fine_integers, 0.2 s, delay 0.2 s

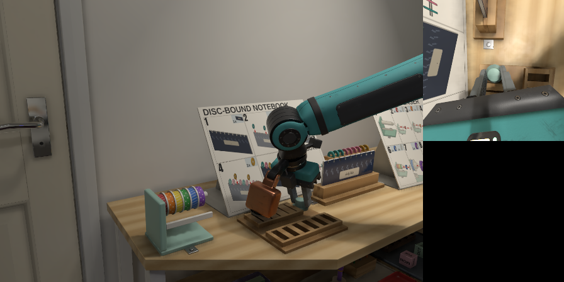R 608 413 31, 6 -40 -91, -99 -16 0, 29. Base. Camera 116 1070 371, 78 -58 -22, -59 -81 0
60831,41281,3120,21575,-18319,4579,2885,0,0,0

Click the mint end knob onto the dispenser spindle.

60821,41280,3096,21573,-18317,4579,2405,9,-11,-2
